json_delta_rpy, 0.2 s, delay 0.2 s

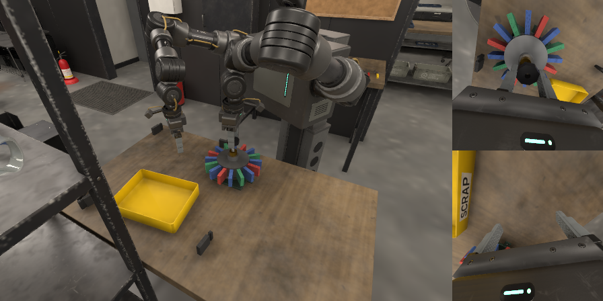R 501 -121 93, -1 0 -100, -22 -98 0, 110. L 372 85 163, 0 1 -100, 76 65 1, 40. Base. Camera 768 651 641, -43 -67 -60, -83 55 -1

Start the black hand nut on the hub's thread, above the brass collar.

{"left": {"grip": 0.00}}
